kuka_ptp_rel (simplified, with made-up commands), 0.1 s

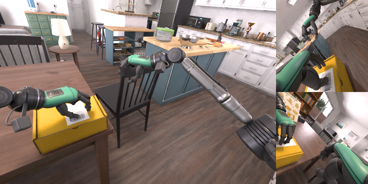R joints 67 56 -34 97 88 -54 -19, 646 -214 942, 32 28 -91, 67 61 42, 30, tips 15 24 124, 24 70 126, 7 69 125, -10 40 66, -22 39 59. L joints 63 28 -42 95 80 -57 -32, 588 -23 852, 17 -38 -91, -28 87 -41, 31, tips 14 -24 124, 24 -69 126, 6 -70 125, -9 -40 66, -21 -39 60. Torso joints 139. Base. Head -25 20. Camera 204 -39 1192, 73 -40 -56, -41 -91 11

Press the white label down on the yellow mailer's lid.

R: GRIP(30.2)
L: PTP_REL {A1 -0.17, A2 0.02, A3 0.00, A4 -0.08, A5 0.04, A6 0.11, A7 -0.22}
L: GRIP(30.7)
L: SET_thumb({thumb_x 0.3, thumb_y -1.2, thumb_z 0.0})
